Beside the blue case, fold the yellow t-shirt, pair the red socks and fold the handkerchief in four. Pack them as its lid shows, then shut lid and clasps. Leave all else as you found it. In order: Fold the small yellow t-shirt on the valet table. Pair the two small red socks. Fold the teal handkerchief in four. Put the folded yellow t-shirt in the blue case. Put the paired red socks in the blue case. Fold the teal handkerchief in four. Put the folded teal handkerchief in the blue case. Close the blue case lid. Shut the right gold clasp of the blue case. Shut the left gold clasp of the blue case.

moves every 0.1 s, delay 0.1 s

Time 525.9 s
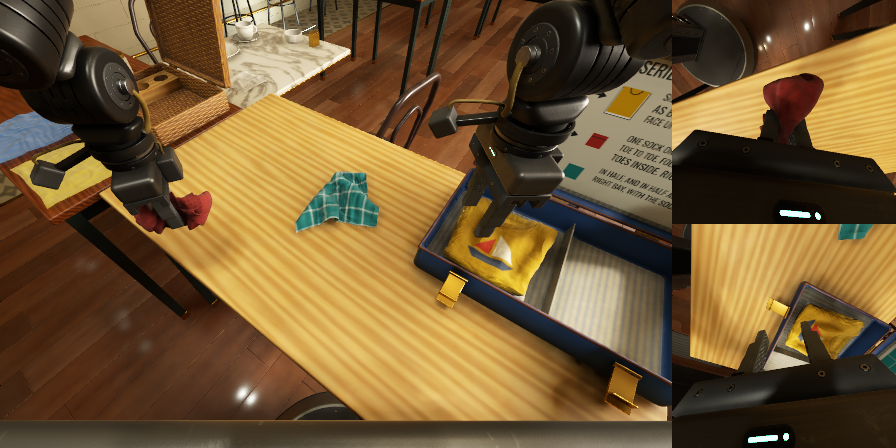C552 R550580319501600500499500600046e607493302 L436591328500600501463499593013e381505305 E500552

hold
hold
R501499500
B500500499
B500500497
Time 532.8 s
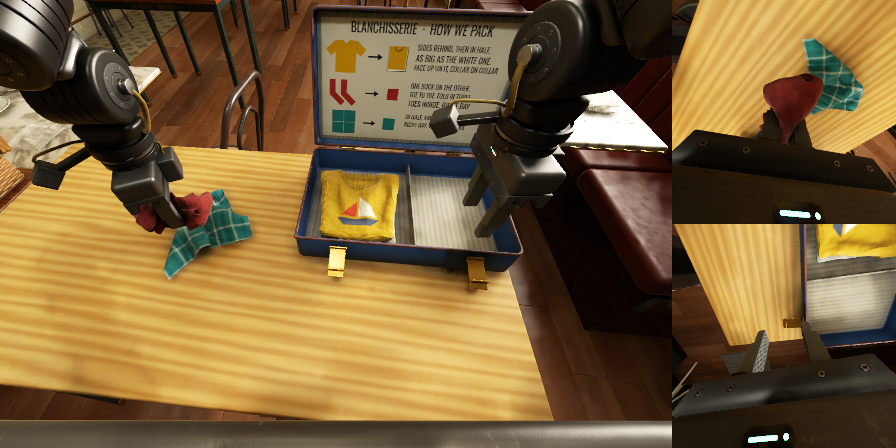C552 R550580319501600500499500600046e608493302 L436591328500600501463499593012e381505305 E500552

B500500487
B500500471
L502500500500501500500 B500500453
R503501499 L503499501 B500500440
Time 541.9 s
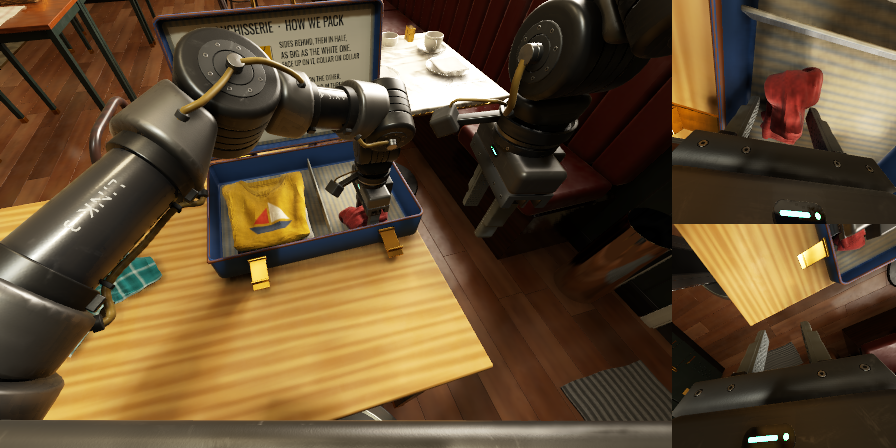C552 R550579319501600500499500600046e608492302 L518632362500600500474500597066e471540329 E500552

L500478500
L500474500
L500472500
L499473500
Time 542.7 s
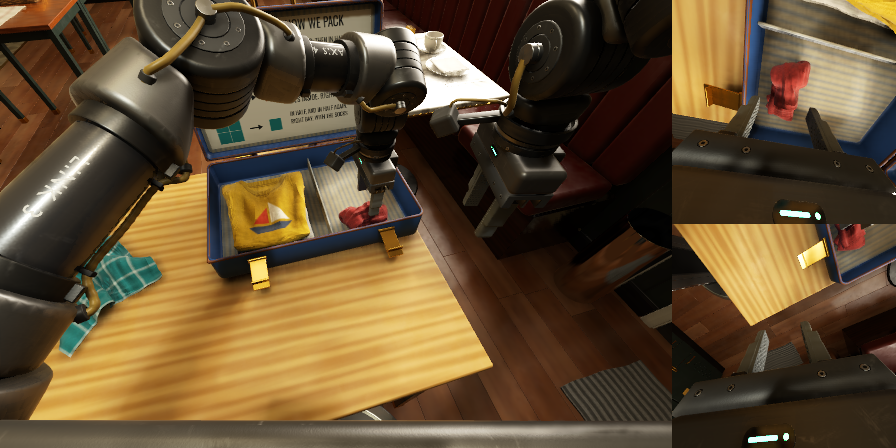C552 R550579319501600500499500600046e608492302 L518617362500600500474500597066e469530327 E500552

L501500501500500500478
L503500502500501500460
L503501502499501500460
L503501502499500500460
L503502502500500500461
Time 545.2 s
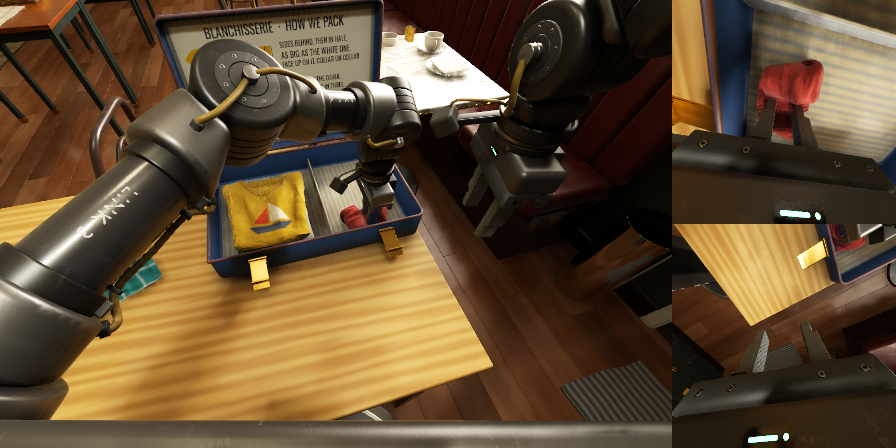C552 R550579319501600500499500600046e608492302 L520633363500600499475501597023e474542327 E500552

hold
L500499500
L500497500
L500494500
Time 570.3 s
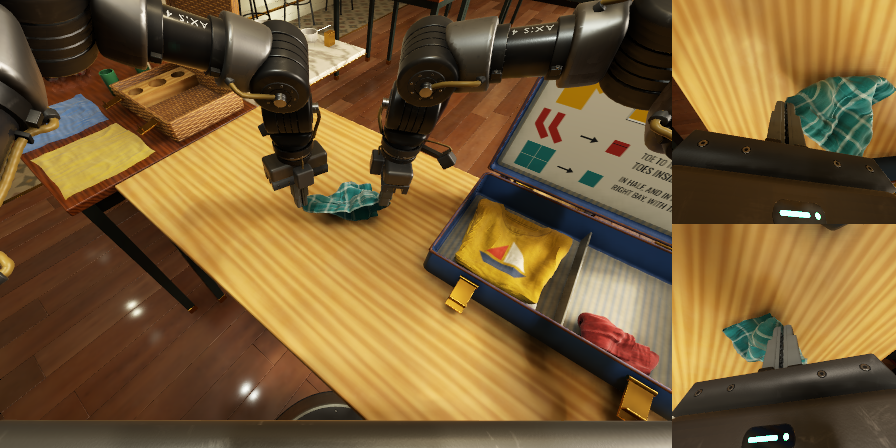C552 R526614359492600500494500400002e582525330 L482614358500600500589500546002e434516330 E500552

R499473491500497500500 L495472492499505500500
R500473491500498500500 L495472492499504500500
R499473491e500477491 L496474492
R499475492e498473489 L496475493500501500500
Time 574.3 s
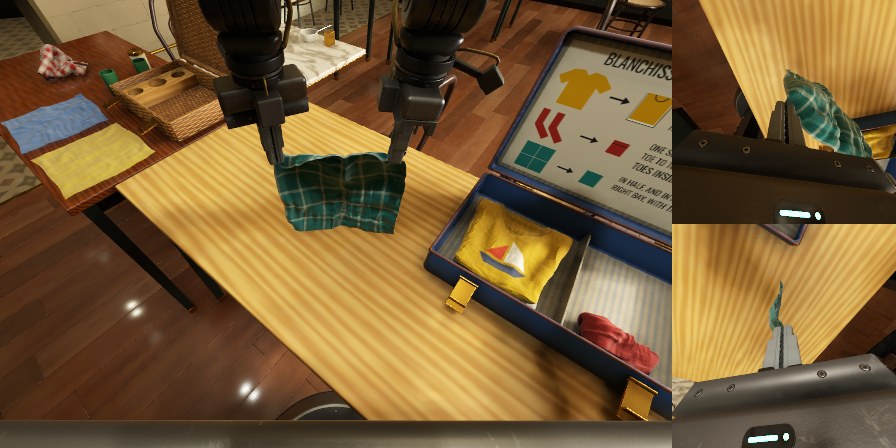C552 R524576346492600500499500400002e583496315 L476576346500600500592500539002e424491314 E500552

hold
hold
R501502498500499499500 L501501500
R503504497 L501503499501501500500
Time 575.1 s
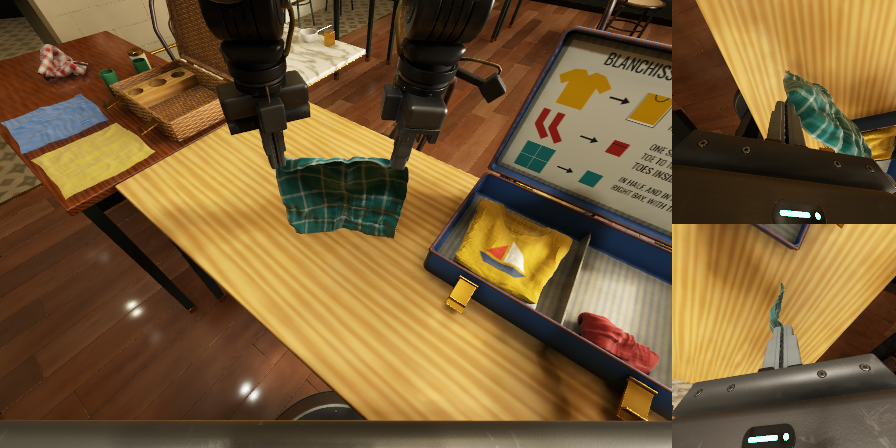C552 R526578345493600501499501400002e584496316 L477578346500600501592500538002e424492315 E500552

R502508502501500500500 L500507501
R502508504 L500508502501500500500e502501501
R503508507501500500500 L501509506
R503509511501500500500 L501509511502500500500
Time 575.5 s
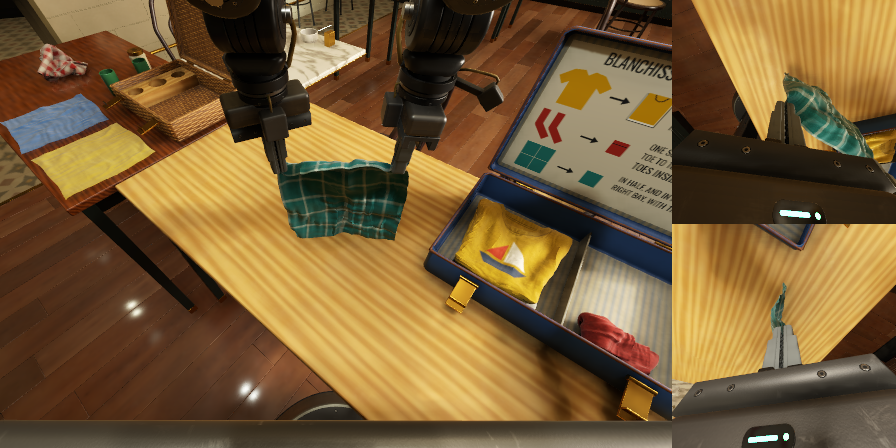C552 R526581347493600502499502400002e586498317 L477581347500600502592499538002e424493316 E500552

R502511516 L501510516
R501511519502499500500 L501511519
R501511520 L501511521502500500500
R502511521502500500500 L501511521
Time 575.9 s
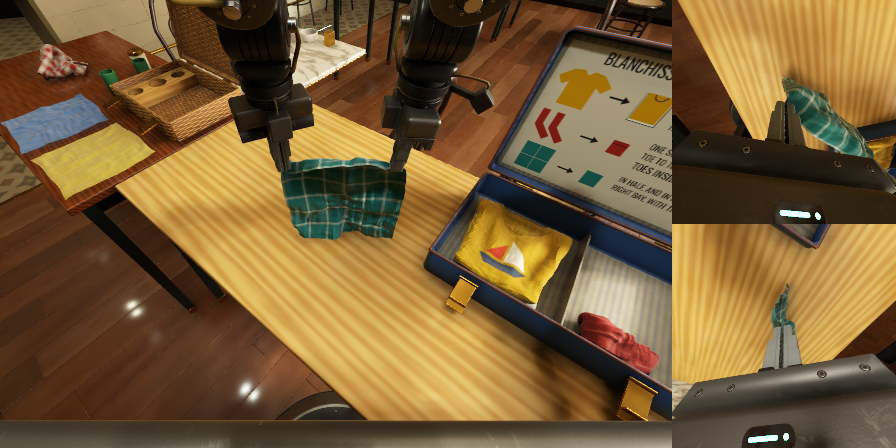C552 R527586353493600504500504400002e584501319 L477586354500600503592499538002e427496318 E500552

R502512521502500500500 L501511521502500500500
R501512521502500500500 L501512521502500500500
R500513522502500500500 L500513522502500500500
R499513522503500500500 L500513523502500500500
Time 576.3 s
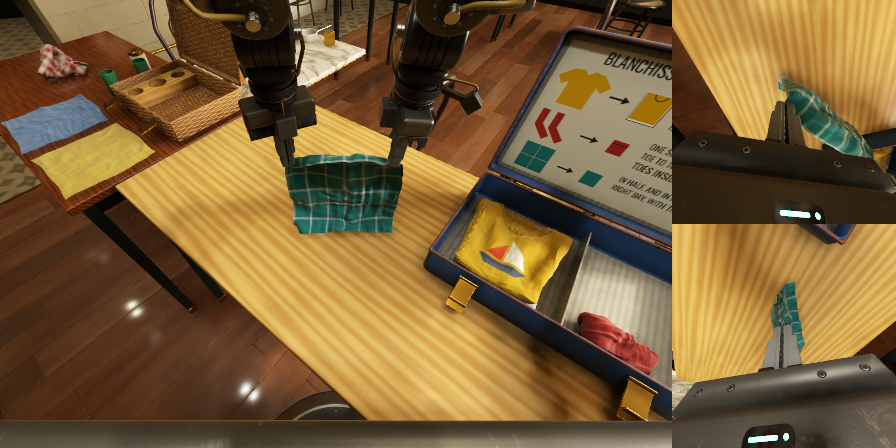C552 R528591362493600506500506400002e582506322 L478590363500600506592498538002e430500322 E500552

R500513523503500500500e489508506 L500513524503500500500
R500513524503500500500 L500513523503500500500
R499513523 L500513522503500500500
R500513522502500500500 L500513522
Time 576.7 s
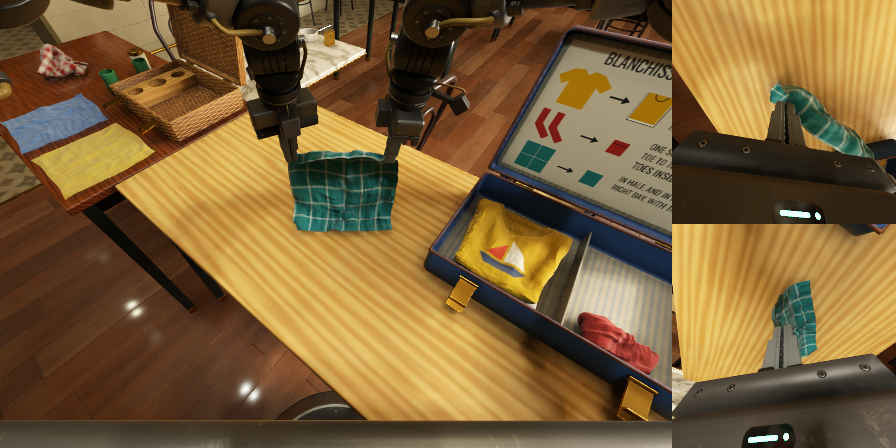C552 R528596372493599509500509400002e578509325 L478596372500600509592497538002e434506325 E500552

R500514521503500500500 L500514521502500500500
R500514520503500500500 L500514520503501500500
R500513519503500500500 L500513520
R500513519 L500512520503500500500e506518507
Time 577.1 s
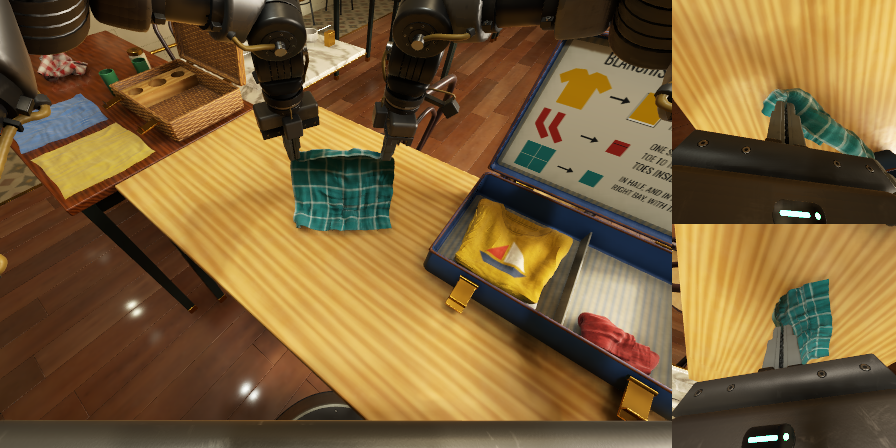C552 R528602381493599512500512401002e574515328 L478602381500599512593496537002e437512328 E500552

R500512518502500500500 L500512518
R500512517502500500500 L500513516502500500500
R500510514503500500500 L500511514502500500500
R500510511 L500509511502500500500
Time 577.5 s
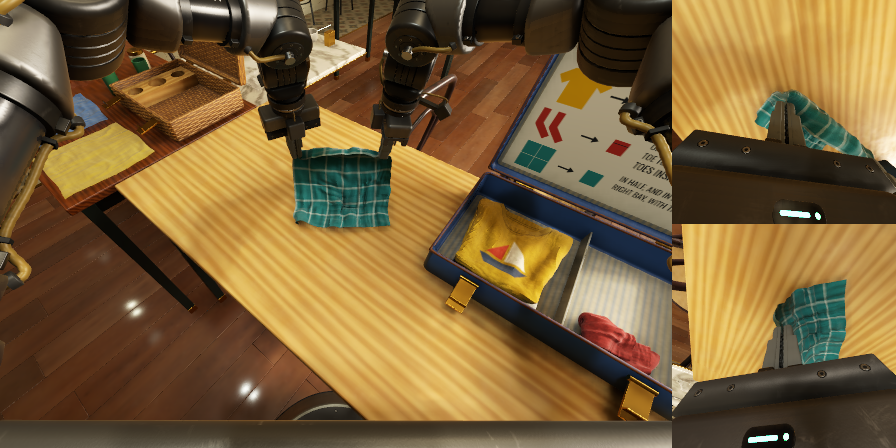C552 R528607388493599514500514401002e570520330 L478607388500599515593495537002e441518330 E500552

R500508510502500500500 L501508509502500500500
R500508509502500500500 L500508509502500500500
R500508508 L500508509502500500500e500511503
R500507507502500500500 L500507508502500500500e499513504
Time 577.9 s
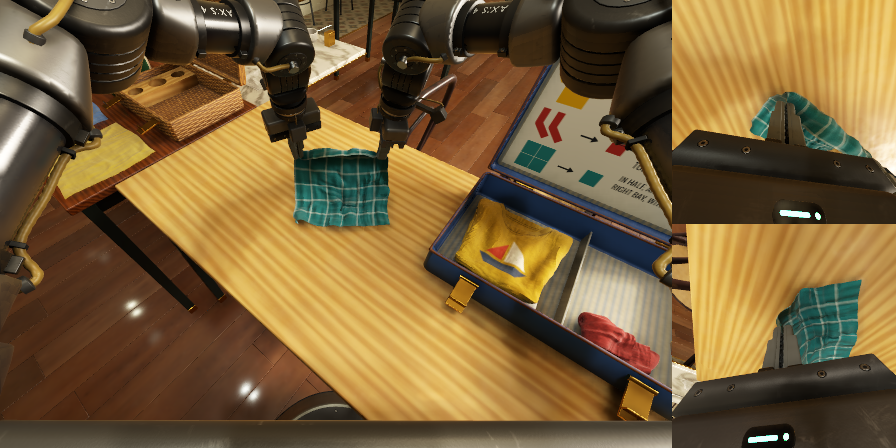C552 R528611392493598517500517401002e568524331 L478610393500598517593494537002e443522331 E500552

R499506506 L500506505e499511503
R500505504 L499505504501500500500e500505501
R500503502
hold
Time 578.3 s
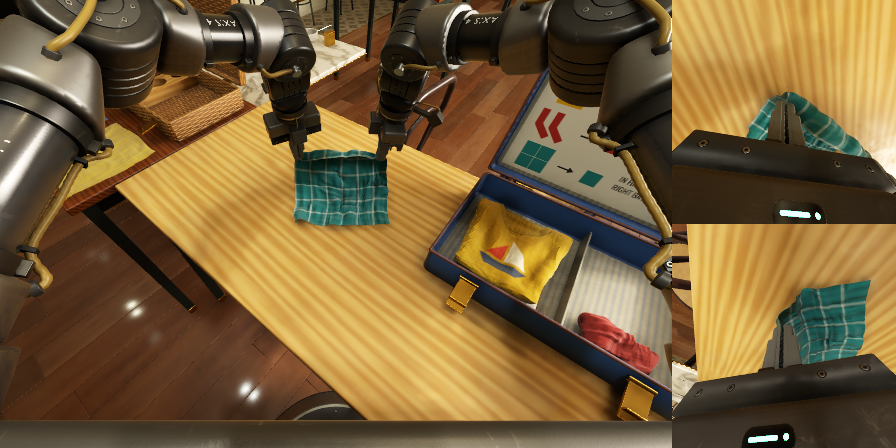C552 R528613394493598519500519402002e567526332 L478613395500598519592493537002e443527333 E500552

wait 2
L500500500
R500500499 L500500499
R500500496501500500500 L500500496
R500500493 L500500493501500499500
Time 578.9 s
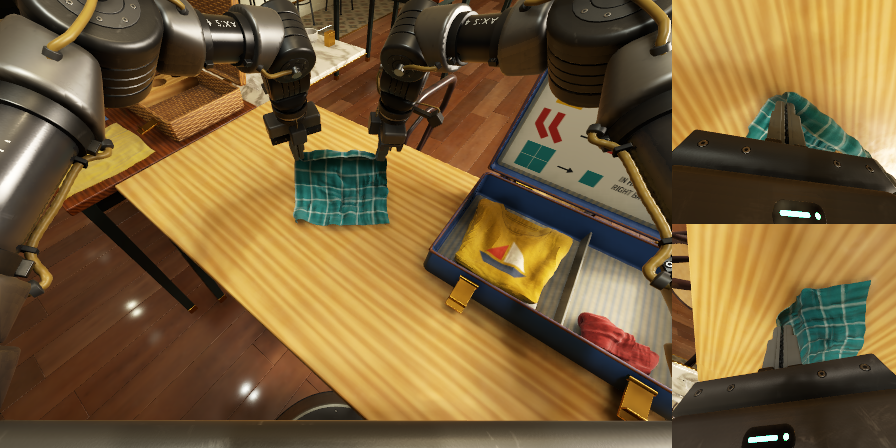C552 R528614394493598519500519402002e567526332 L478613395500598519593493537002e443527333 E500552

R499500492501500500500 L500501491
R499501491501500500500 L500502490
R499502490 L500503490501500500500
R500503490501500500500 L500503489
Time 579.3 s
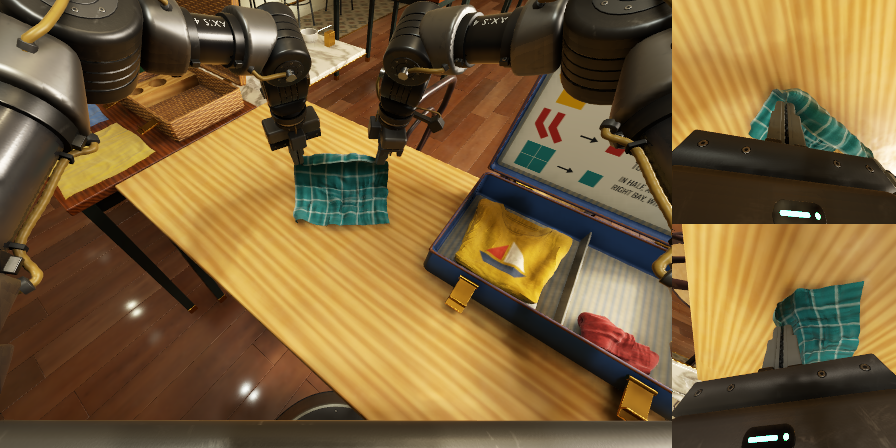C552 R528614391493598520500521402002e570525332 L478614391501598520592492537002e440525333 E500552

R500504489 L500504488
R500505487501500500500e508498499 L499505487501500500500
R500506486e508496498 L500507485
R500508486501500500500 L500508484
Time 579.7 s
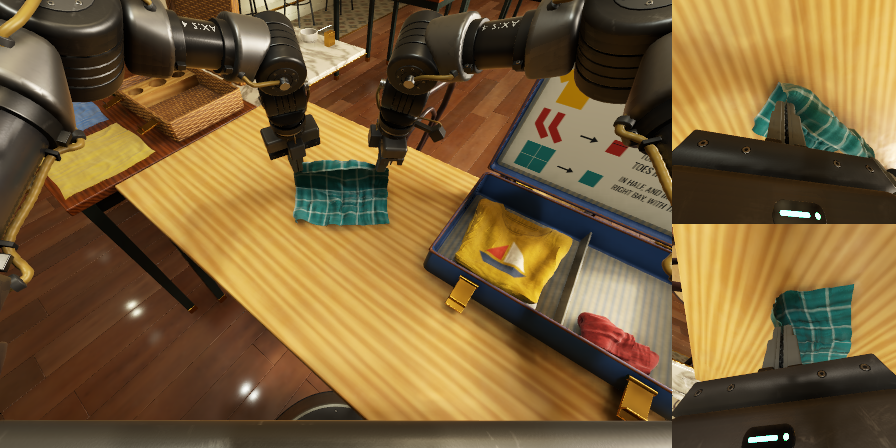C552 R527616386493597522499522402002e573525331 L478616386501598522592491537002e435525333 E500552

R499509486 L500509484
R499510485 L499510484501500500500
R500510485 L500511485
R500510486 L499510485
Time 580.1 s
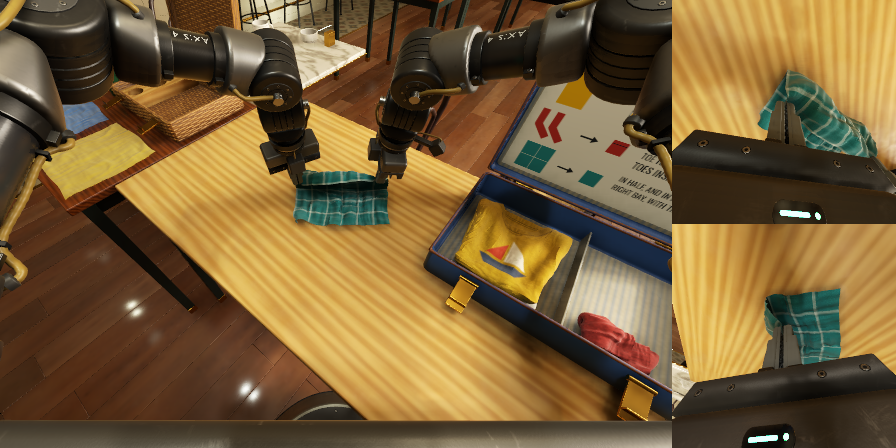C552 R527620380493597523499523403002e576525331 L478620379501597523592491537002e432525333 E500552

R499510488 L500509486
R499511488 L500510486
R500511488 L500511487
R500510489 L499511488
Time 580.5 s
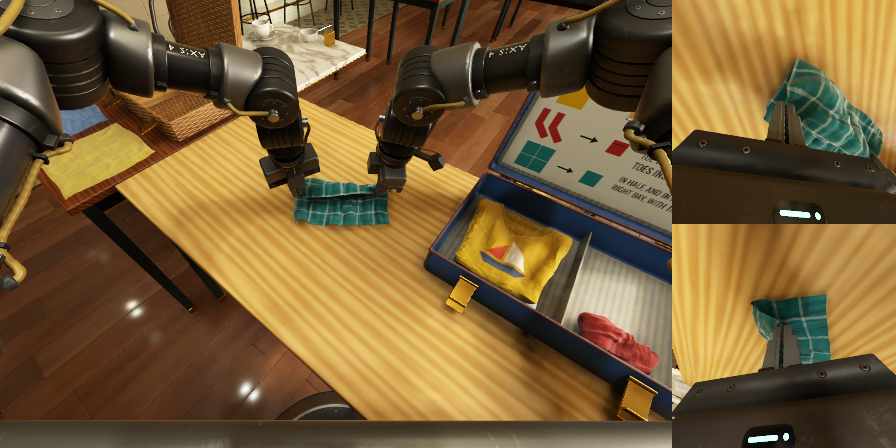C552 R527624375493597522499522403002e578527331 L478624374501597523592491537002e429527333 E500552

R500509491 L499510490
R500509491 L500509491
R500509493 L500508492
R500508494 L500508493499500500500
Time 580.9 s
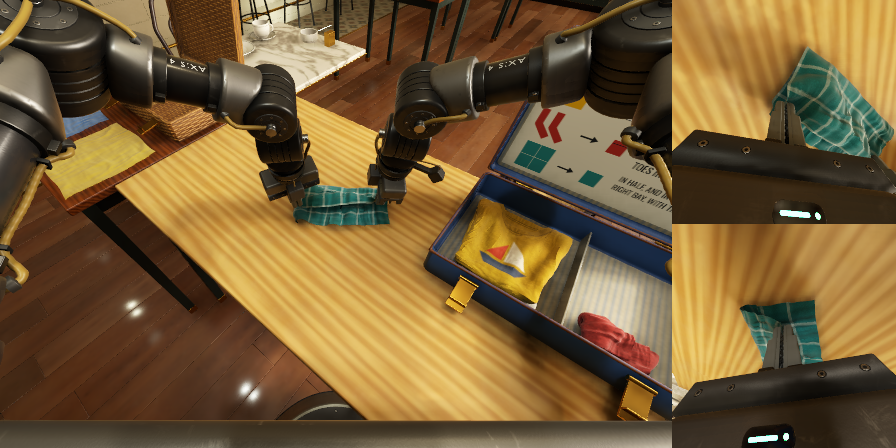C552 R527628371493597522499522403002e579529332 L478628370501597523592491537002e428530334 E500552

R500508494 L500508493
R499507495 L500508494
R499507496499500500500 L500507495499500500500
R500506497 L500505497
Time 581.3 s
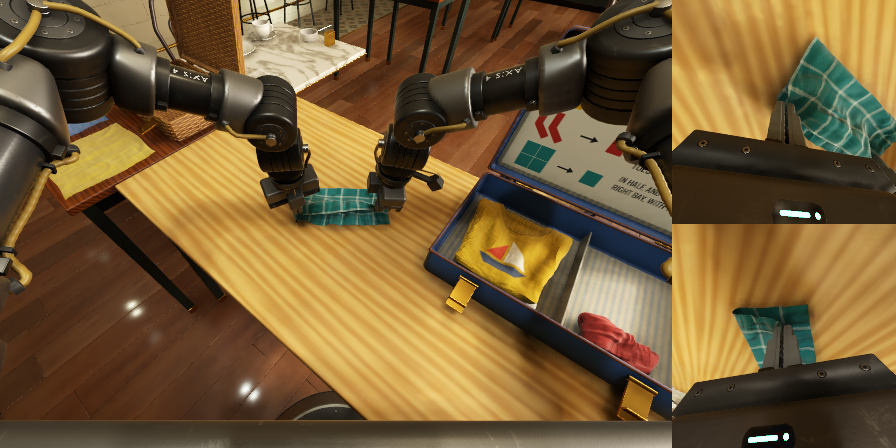C552 R527631369493597522499522403002e579532332 L477632367501598522592491537002e428532334 E500552

hold
L500501499
hold
hold
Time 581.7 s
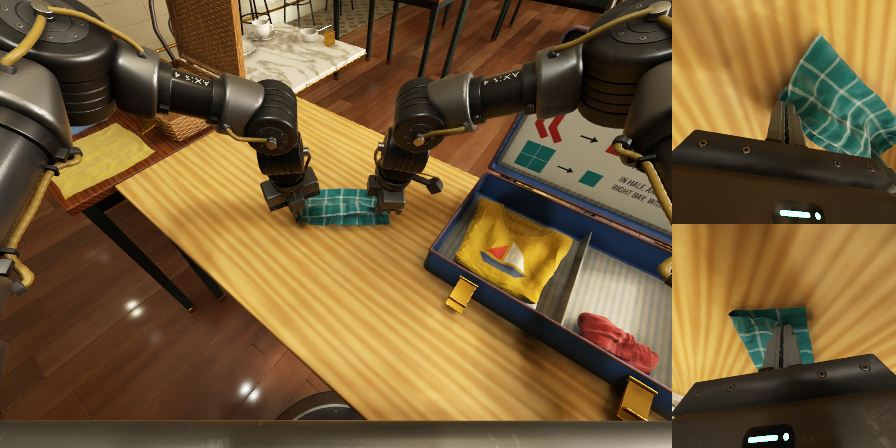C552 R527633368493597521499521402002e579533332 L477633366501598521592491537002e428533334 E500552

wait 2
L500500501
R500500501
hold
R500500500
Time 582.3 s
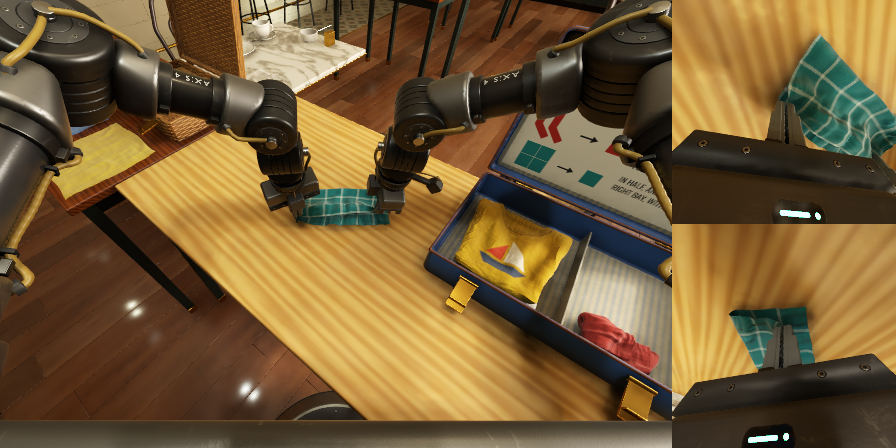C552 R527633369493597522499522402002e579533332 L477633367501598521592491537002e428533334 E500552

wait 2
R500502497498500500500 L500501498498500500500
R501504494496501500500 L500503495496500501500e504499500
R500506492495501500500 L500505493495500501500e504499500
R500506492495500500510 L501506493495500500508
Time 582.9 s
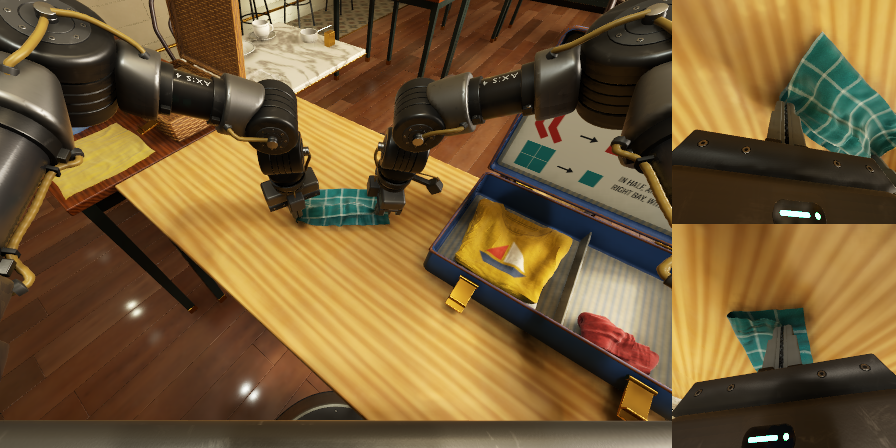C552 R527633367493598519499519402002e579533332 L477633366500598518592493538002e429533334 E500552

R500505494495500500507 L500505494496500500500
R500503498496500500507 L500503497497500500509
R500501499 L499501499498500500500
R500501498498500500509 L498501499498500500504
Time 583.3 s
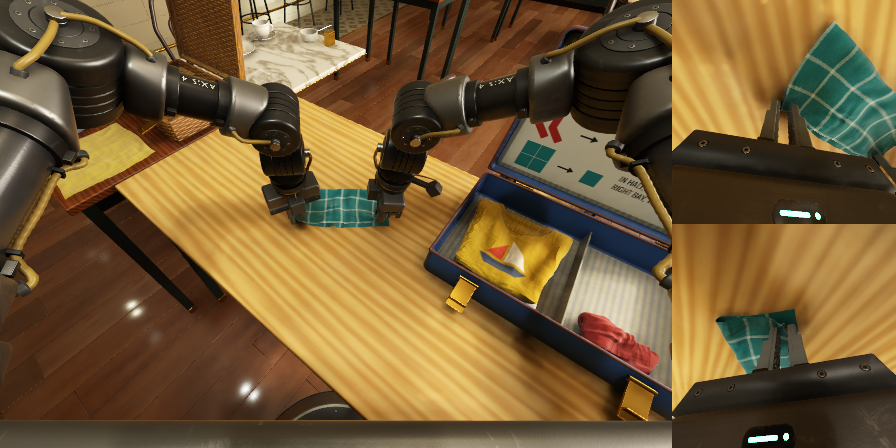C552 R527635365493599512499512401008e579535333 L478635363500599513592495538013e430534334 E500552

R500500496498500500500 L497501498497500500500
R500500495497500500504 L496500497497500500504
R500500494e501495499 L494500497498500500500
R500500492498500500504 L493499497498500500504
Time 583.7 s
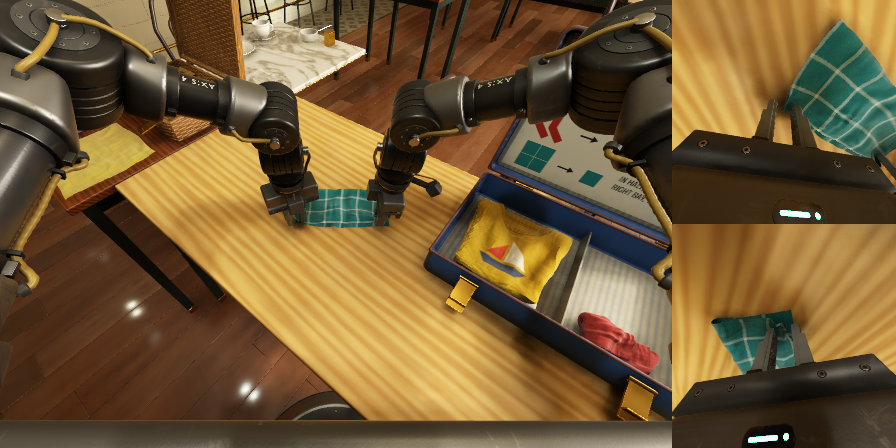C552 R527636364493599509499509400021e579535333 L476636363500600509592497538021e429534335 E500552

R500499490497500500500 L492499496498500500500
R500500490497500500500 L491500494497500500500
R501500489498500500500 L491500494497500500500
R500500488498500500500 L490500494
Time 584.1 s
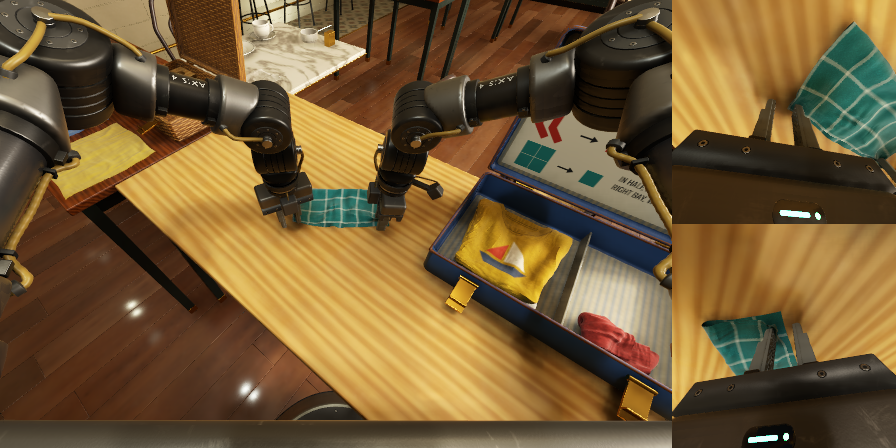C552 R527636360493600505499505400025e579534333 L473636361500600505592498538025e425534334 E500552

R500499488498500500500 L489499494499500500500
R499498488 L489498494499500500500
R500495489 L490495494
R500492490 L492492495500500500503
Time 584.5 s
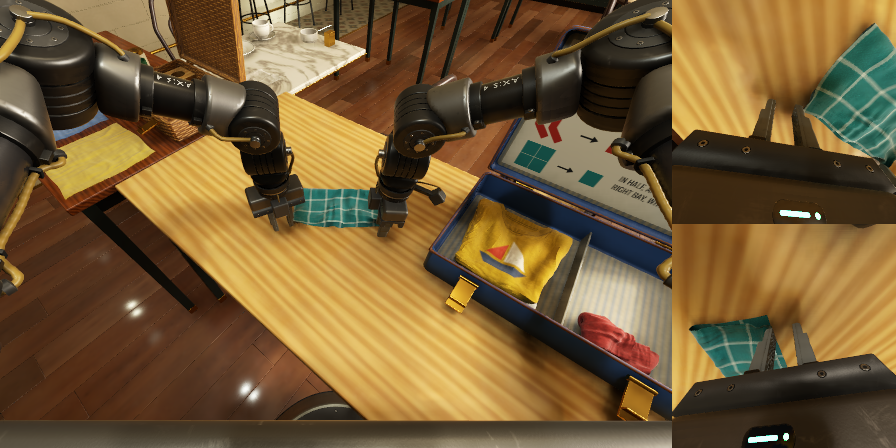C552 R527635355493600503499503400025e580534332 L469635359500600504592499538025e422533334 E500552

R500489493 L494489496
R500488497499500500504 L495488498500500500504
R501487500 L496487498499500500500
R501486501499500500507 L495486498499500500503
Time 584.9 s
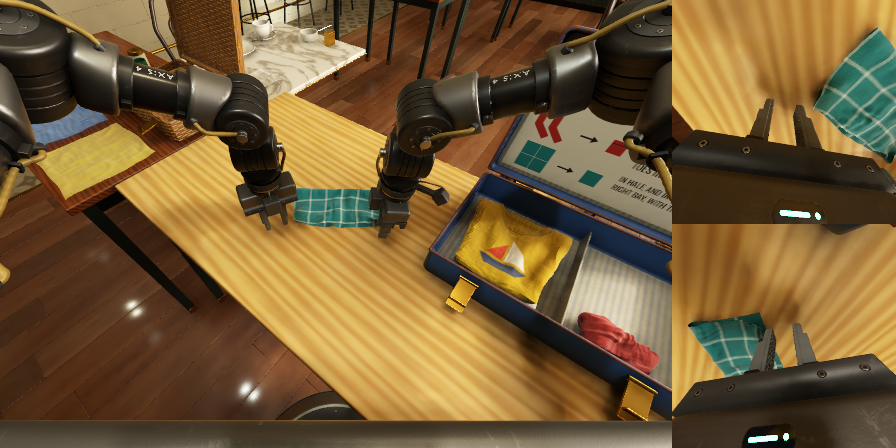C552 R527631353493600503499503400025e581531332 L466631357500600504592498538029e418530332 E500552

R500483501 L494483498499500500500
R500480501499500500504 L494480497499500500504
R501478500 L493478496
R501476500499500500504e502481494 L491476496499500500504
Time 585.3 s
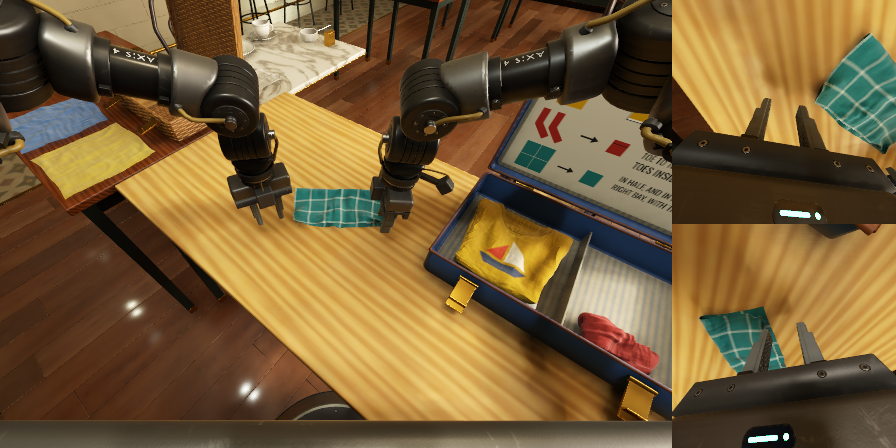C552 R527624353493600502499502400036e582527330 L464624356500600502592499538036e415526331 E500552

R501473501 L490473496498500500500e492479491
R501470501499500500500 L490470495
R500477501 L493477496
R501489500499500500500 L496489498499500500500
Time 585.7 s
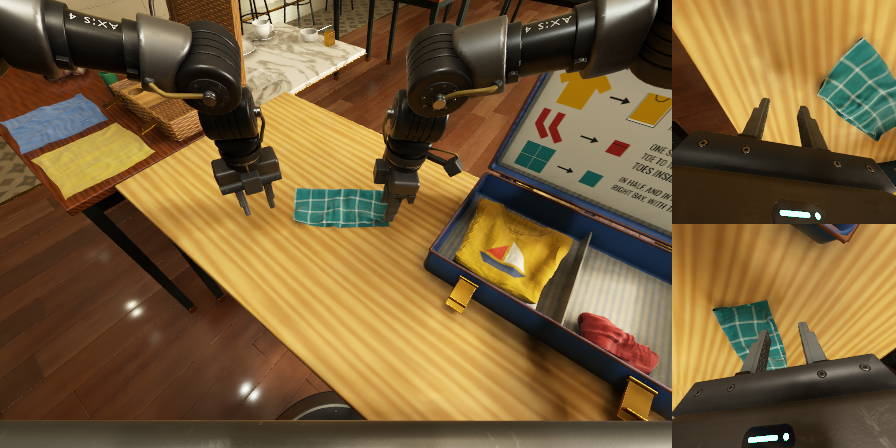C552 R528614353493600501499501400040e583519328 L460614355500600501592500538040e411518327 E500552

hold
R500501501
hold
hold
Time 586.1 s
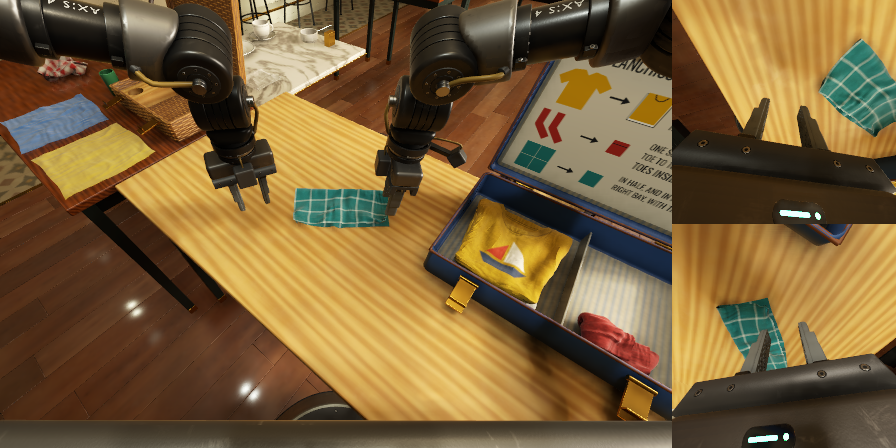C552 R528611353493600500499500400040e583517327 L459611354500600500592500538040e410516326 E500552

hold
R500500499 L501500499
L501500499
hold
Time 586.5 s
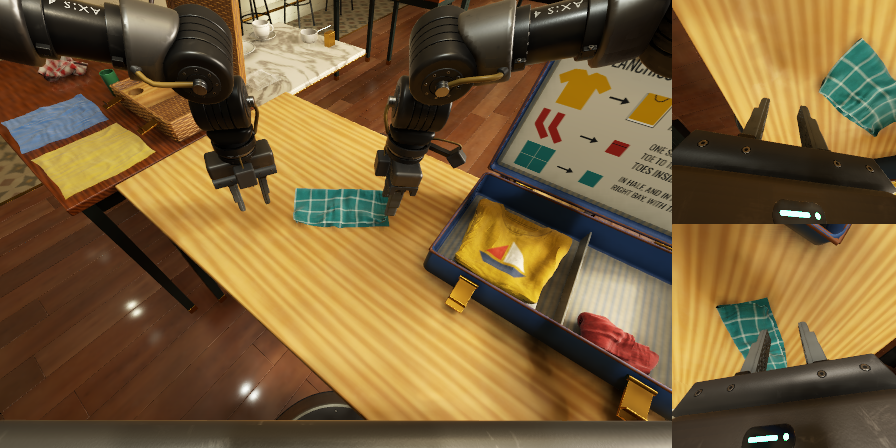C552 R528611353493600500499500400040e583517327 L459611354500600500592500538040e410516326 E500552

hold
R497500503500495500500 L499499500
R494500506500490500500 L498499500
R493500508500487499500 L498499499
